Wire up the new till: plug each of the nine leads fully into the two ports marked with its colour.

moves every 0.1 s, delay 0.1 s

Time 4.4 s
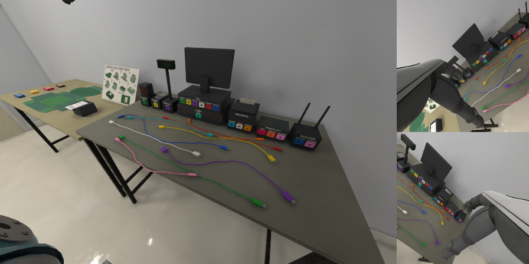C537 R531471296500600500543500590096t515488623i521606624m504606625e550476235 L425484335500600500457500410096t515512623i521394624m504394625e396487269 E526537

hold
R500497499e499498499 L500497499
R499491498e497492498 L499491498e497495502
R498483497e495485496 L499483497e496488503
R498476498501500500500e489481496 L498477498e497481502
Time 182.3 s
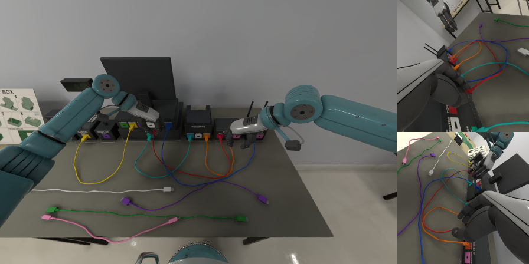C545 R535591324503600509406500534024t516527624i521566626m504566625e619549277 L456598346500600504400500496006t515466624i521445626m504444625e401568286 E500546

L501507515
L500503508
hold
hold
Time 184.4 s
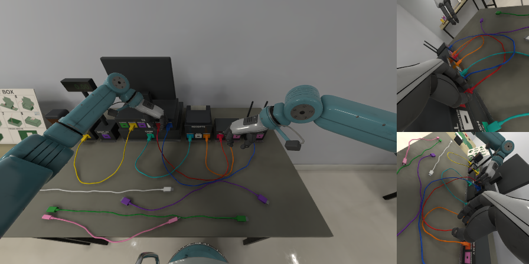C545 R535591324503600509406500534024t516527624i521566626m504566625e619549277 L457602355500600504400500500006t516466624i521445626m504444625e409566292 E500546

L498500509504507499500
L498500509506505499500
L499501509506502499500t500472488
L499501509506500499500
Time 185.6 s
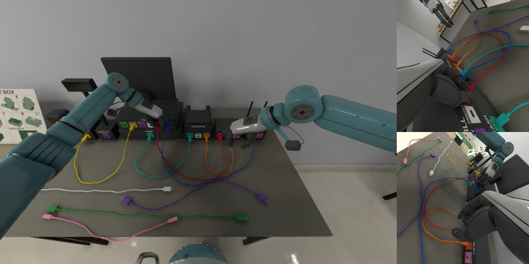C545 R535591324503599510406500534024t516527624i521566626m504566625e619549278 L456602359503599513401501511005t520462623i517442626m505443626e410565294 E500546

L498501510503498500500t499474488i503523490
L498501511
hold
hold
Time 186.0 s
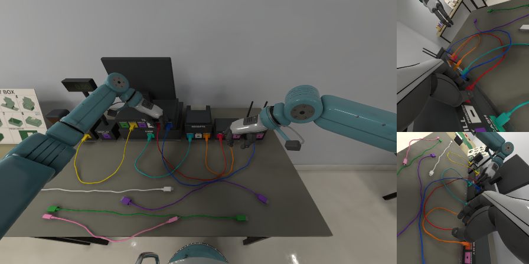C545 R535591324503599510406500534024t516527624i521566626m504566625e619549278 L456602359503599514401501511005t520462623i518442626m506443626e410566294 E500546

hold
R500501501t499499500i500501500m500501500 L499500505501499500500t499486495i502513496m499506498
R500500500 L499500501500500500500t500499500i501500500m500500501
L500500500t500501500i500499500m501499500
Lt500501500i499499500m501498500
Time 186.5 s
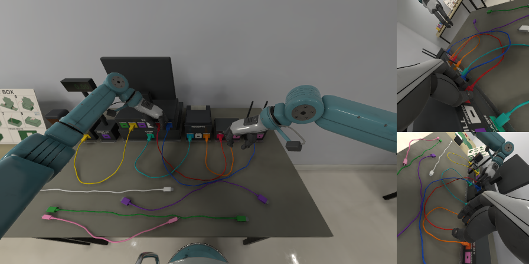C545 R536591323503600509406500534025t515527624i521567626m504567625e619549277 L456601358503599513401501511007t520463624i519441627m505442627e409566292 E500546

Lt500502499i499499499m500498499
L500499500t500502499i499498499m500497499
R500500500500502500500 L500493497t498509500i500492499m500492499
R499500501500504500500 L500486493500499500500t497509501i501492500m499492500
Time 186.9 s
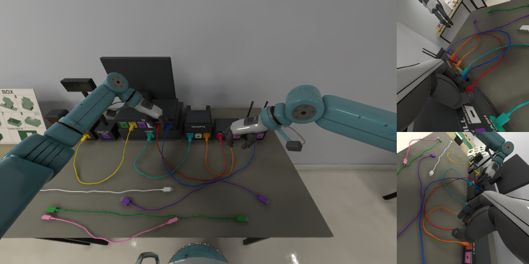C545 R535591323503600509406500534026t515527624i521567626m504567625e619549277 L456601358503599514401501511012t520466623i518439626m505439625e409566292 E500546

R499501501500506500500 L500485487499495500500t496506501i502495500
R498502502500508501500 L500488483499490500500
R498502502500511501500 L500492479499486499500i502500500e475505482
R498502503500513500500 L499496478499483499500
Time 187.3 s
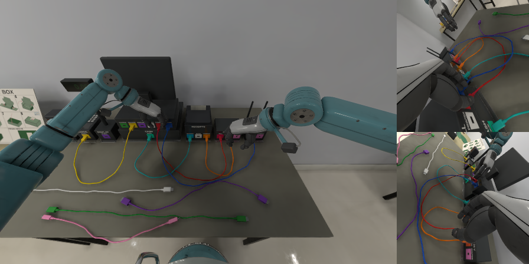C545 R535591324503600509410499544026t515527624i521567626m504567625e619549277 L456595352501599513400501501026t516473624i519433626m504432626e404566289 E500546

R498503503500513500500 L497499479499482499500
R498503504499513501500 L493499482499481499500t499500500
R498502503499513501500 L489500484498481499500
R497502503500513500500 L484500487498482499500
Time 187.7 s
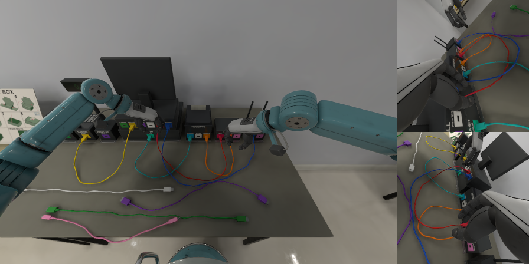C545 R534592325504600507420499561026t515527624i521567626m504567625e618550278 L454595344499599512404502474026t515473624i521433626m504432626e393568280 E500546

R497502503500513500500 L479501490499482499500
R498503504500513501500 L475501492499482499500
R498502504500513501500 L472501493499482499500
R498502503500513500500 L471502494499481499500
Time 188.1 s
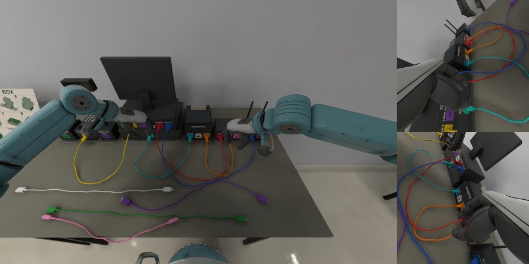C545 R533593327505600506434499575026t515527624i521567626m504567625e616552280 L445595339497599510414503449026t515473624i521433626m504432626e385568271 E500546

R498502503499513500500 L469502495499481499500
R498503503499513501500 L468502496499482499500
R498503504500513501500 L469501496499482500500
R498503503500513500500 L469502495498482500500
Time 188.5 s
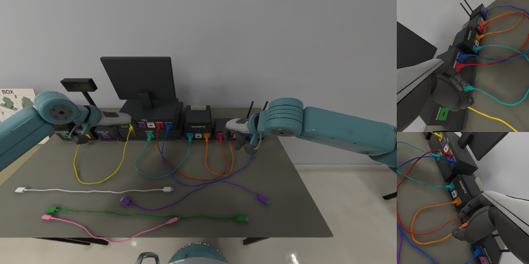C545 R532594328505600504449499586026t515527624i521567626m504567625e613553283 L431596337496600508431503427026t515473624i521433626m504432626e377565261 E500546

R498502503500513500500e491500508 L468501495499482499500
R497502503500513500500 L468502496499482499500
R498502503500513500500 L469501496499481500500
R498503503499512501500 L469502496499481500500
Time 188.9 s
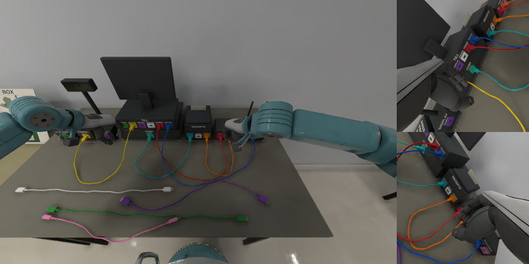C545 R531595329505600503467499594026t515527624i521567626m504567625e609554286 L418596335495600505453502412026t515473624i521433626m504432626e372560252 E500546

R498503504499512501500 L468502495499482499500
R498502504500513500500 L467501495499482499500
R498502503500513500500 L467501495499482500500
R498503503500513500500 L467501495499482500500
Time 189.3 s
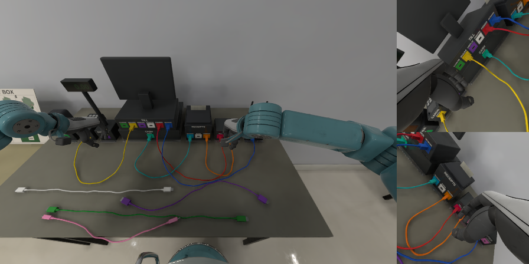C545 R531596331504600501485499599026t515527624i521567626m504567625e604556289 L404597333496600502479501402026t515473624i521433626m504432626e368553245 E500546

R498502503500511500500 L472500496499485500500
R499502502500508500500 L478500497499489500500
L488500498499494500500
R500500500499501500500
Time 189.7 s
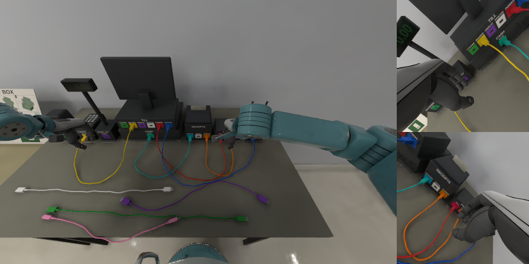C545 R530597332504600501500499600026t515527624i521567626m504567625e600558291 L393597331496600500499500400026t515473624i521433626m504432626e367547240 E500546

hold
R500500500500500500500
hold
hold
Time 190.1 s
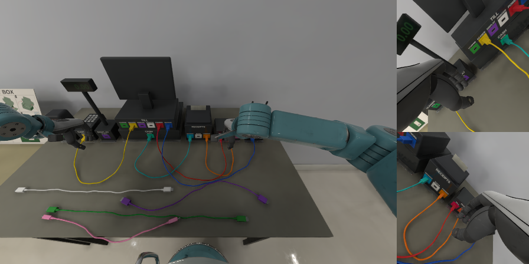C545 R530597332504600500500500600026t515527624i521567626m504567625e600558292 L393597331496600499500499400026t515473624i521433626m504432626e366547240 E500546

B496505500
B491515500
B485527500
B480537500
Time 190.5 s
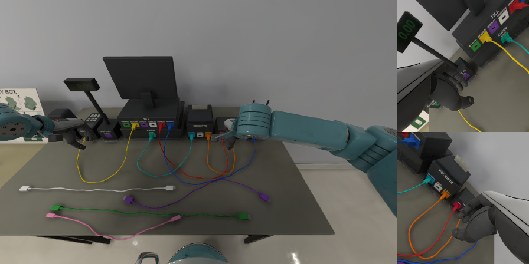C545 R530598332504600500500500600026t515527624i521567626m504567625e600558292 L393597331495600499500499400026t515473624i521433626m504432626e367547240 E500546

L498501500 B475545501
B472550501
B470554500
B469555500
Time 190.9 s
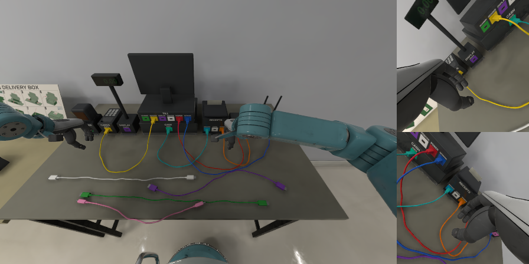C545 R530597332504600500500500600026t515527624i521567626m504567625e603558293 L393597331496600499499499400026t515473624i521433626m504432626e369547242 E500546

B469554500
B471551501
B475546501
B479539500
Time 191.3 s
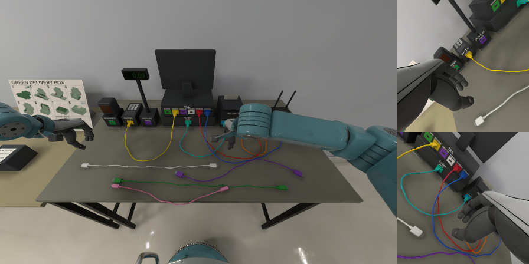C545 R530597332504600500500500600026t515527624i521567626m504567625e603558293 L393597331496600499499499400026t515473624i521433626m504432626e369547242 E500546

B484530500
B489519500
B495508500
hold
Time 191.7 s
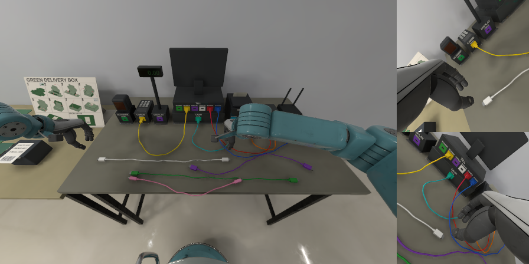C545 R530597332504600500500500600026t515527624i521567626m504567625e601558292 L393597331496600499499499400026t515473624i521433626m504432626e367547241 E500546

hold
hold
hold
hold
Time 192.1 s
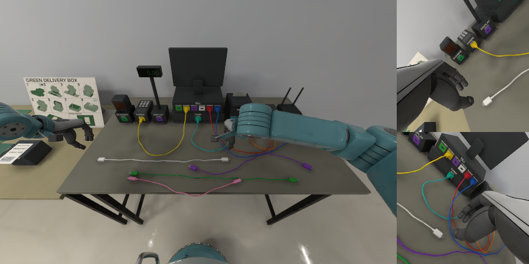C545 R530597332504600500500500600026t515527624i521567626m504567625e600558292 L393597331496600499499499400026t515473624i521433626m504432626e366547240 E500546

R500500500
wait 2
R500515501 L500515500
R500532501 L500532501
R500544502 L500545502
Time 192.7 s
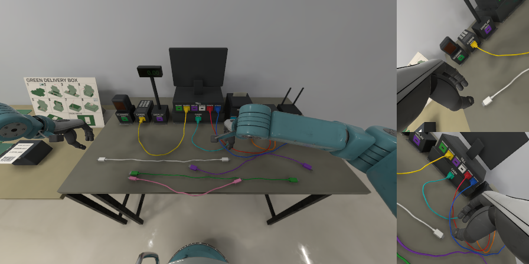C545 R530600332504600500500500600026t515527624i521567626m504567625e600559291 L393599331496600499499499400026t515473624i521433626m504432626e367548240 E500546

R500548502 L500548502501499500500
R500543501e499517493 L501544501
R500534500 L501535500
R500524500 L500524500
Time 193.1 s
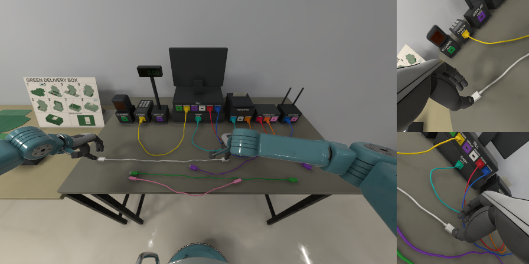C545 R530618332504600500500500600026t515527624i521567626m504567625e599568288 L393618332496600500500500400026t515473624i521433626m504432626e368556241 E500546

R500516500 L500516500
R500508500 L500508500
hold
hold
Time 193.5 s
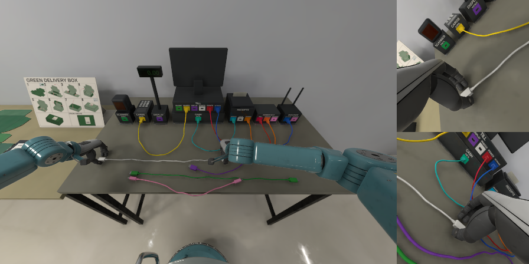C545 R530626333504600500500500600025t515527624i521567625m504567625e598571287 L393626332496600500500500400026t515473624i521433626m504432626e369560242 E500546

Rt500504500i500495500m500495500 Lt500496500i500506500m500506500
R500500500 L500500500
Rt500504500i500494500m500495500 Lt500496500i500507499m500506499
Rt500504500i500494499m500495500 Lt500496500i500507499m500506499
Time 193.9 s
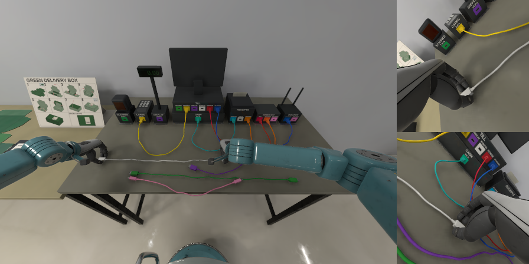C545 R530626333504600500500500600019t515530624i521563626m504563625e598571287 L393626332496600500500500400018t515470624i521437626m504437626e369560242 E500546

Ri500494499m500495500 Li500506500m500505500
Rt500501500i500494500m500495500 Lt500501500i501500500m500504500
Rt500504499i500497499m500499499 Lt501493498i500503498m500501499
R500500500t501513496i500493497m500498498 L500500500t501484495i500508497m500502498
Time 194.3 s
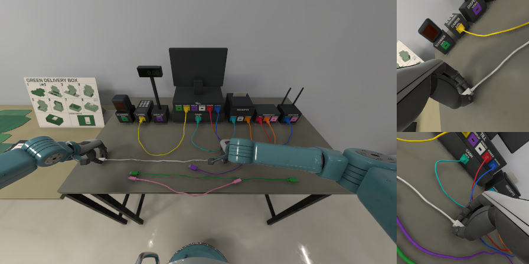C545 R530626333504600500500500600014t515530625i521559626m504559626e598571287 L393626332496600500500500400014t515470625i521441626m504441626e369560242 E500546

R500496500t502521493i500490495m500496497 L500495500t502478492i499512495m500504497
R500489500i499489495m500495497 L500489500500501500500t502480493m500506497
R500478500500498500500t502520493i499487495m501493497 L500478500500502500500i499513495m500507497
R499469499500496500500t502519493 L502469499500504499500
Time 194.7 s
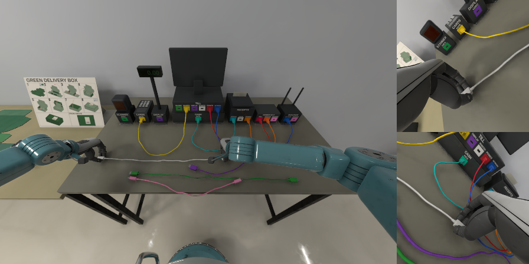C545 R530623332504600500500500600011t515533624i521559625m504560625e599570287 L393623332496600500499500400011t515467624i521441625m504440625e369558242 E500546

R496463498500490500500e507479505 L504463498500510500500
R493462497500485500500e508477505 L507462497500515500500
R492465496500483500500e508478503 L508464497500517500500
R492468496500483500500 L508468498500518500500
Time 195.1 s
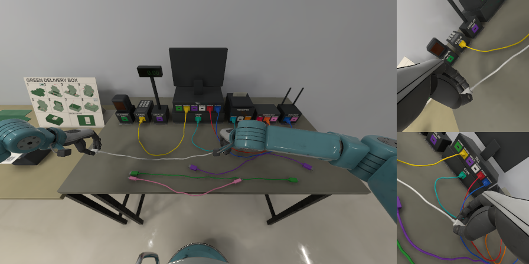C545 R528607331504600501483500599011t515533624i521559625m505560625e601562289 L395607331496600501483500401011t515467624i521441625m504441625e367550240 E500546

R492469497499482500500 L507470498500518500500
R492471497499482500500 L507471497500517499500
R492471497500483501500 L508471497500517499500
R493472496500483501500 L508472497500517500500
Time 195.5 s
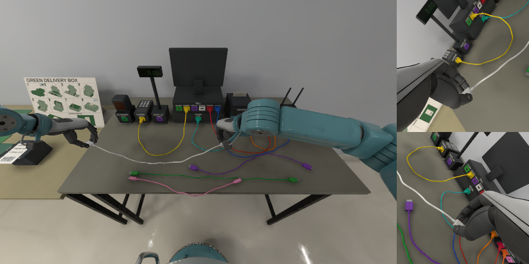C545 R524594330504600502458500591011t515533624i521559625m505560625e604555290 L399594330497600502459501409011t515467624i521441625m504441625e366546239 E500546

R494476497500486500500 L506477497500515500500
R495482498500490500500 L504483498499511500500
R497491499500494500500 L502491499499506500500
hold
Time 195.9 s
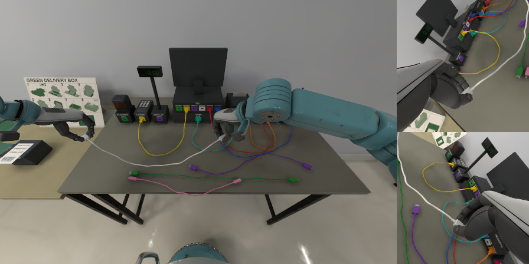C545 R522585329503600503442500582011t515533624i521559625m505560625e605550290 L401585329497600502442500419011t515467624i521441625m504441625e367547241 E500546

hold
L500500500
hold
hold
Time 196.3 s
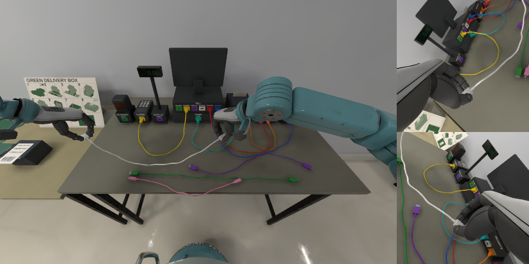C545 R522585329503600503441500581011t515533624i521559625m505560625e605549290 L401585329497600502441500419011t515467624i521441625m504441625e367547242 E500546

R501500501 L500500501
hold
hold
hold
hold
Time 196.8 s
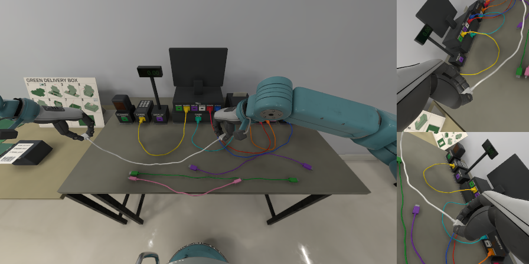C545 R522585329503600503441500581011t515533624i521559625m505560625e605549290 L401585329497600502441500419011t515467624i521441625m504441625e367547242 E500546

B504500500
B515500500
B530500500
B543500500
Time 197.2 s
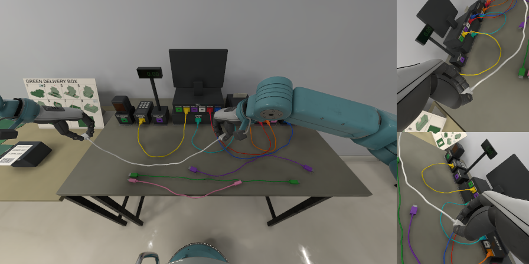C545 R522585329503600503441499581011t515533624i521559625m505560625e605550290 L401585329497600503441500419011t515467624i521441625m504441625e367548242 E500546

B553500500
B557500501
B555500501
B548500500
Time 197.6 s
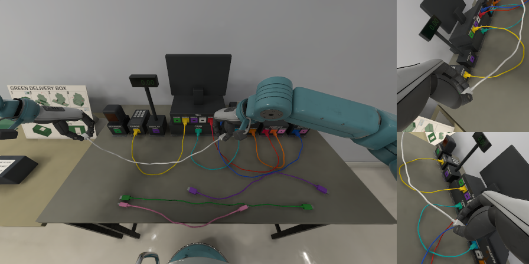C545 R522585329503600503441500581011t515533624i521559625m505560625e605549287 L401585329497600502441500419011t515467624i521441625m504441625e367547239 E500546

B538500500
B524500500
hold
hold
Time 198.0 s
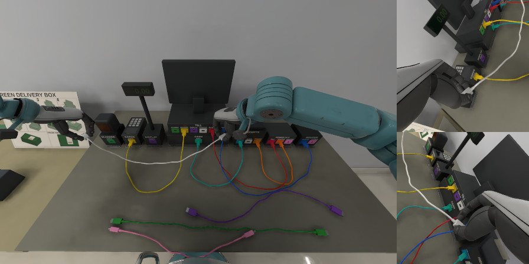C545 R522585329503600502441500581011t515533624i521559625m505560625e605549289 L401585329497600502441500419011t515467624i521441625m504441625e367547241 E500546

B500500500
hold
hold
hold
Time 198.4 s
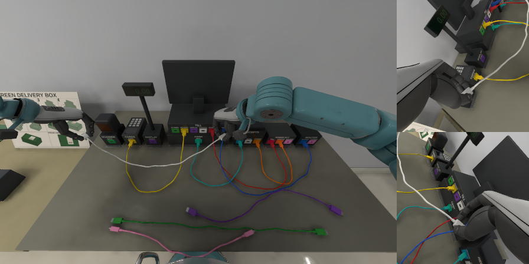C545 R522585329503600502441500581011t515533624i521559625m505560625e605549290 L401585329497600502441500419011t515467624i521441625m504441625e367547242 E500546

R506502498500496500500 L514500498500503500500
R512506500500492500500 L529502500500507500500
R518510502500489500500 L543504502500511500500
R520511502500487500500 L552504502500513500500
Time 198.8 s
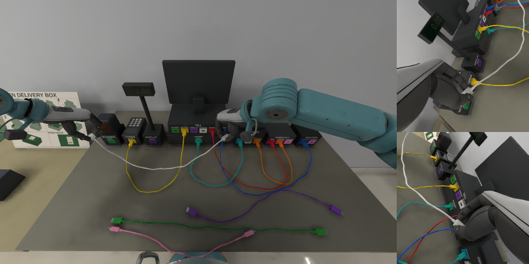C545 R525587329503600503435500576011t515533624i521559625m505560625e608550288 L409586329497600502436500423011t515467624i521441625m504441625e368550245 E500546

R522511501500486500500t503519493 L556504501500513500500
R522512501500486500500 L556504501500513500500
R522512501500486500500 L556504502500514500500
R522512501500485500500 L556504502500514500500
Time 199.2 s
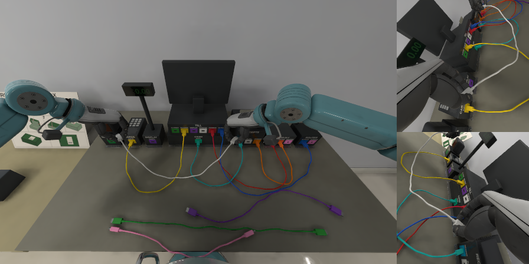C545 R534592330502600503421500562011t516533624i521559625m505559625e615551281 L433588330497600503422500437011t515467624i521441625m504441625e374561258 E500546

R522512501500485500500 L555504501500514499500
R522511501500485500500 L555504501500513499500
R522512501500486500500 L555504501501513500500
R522513502500486500500 L556504501501514500500
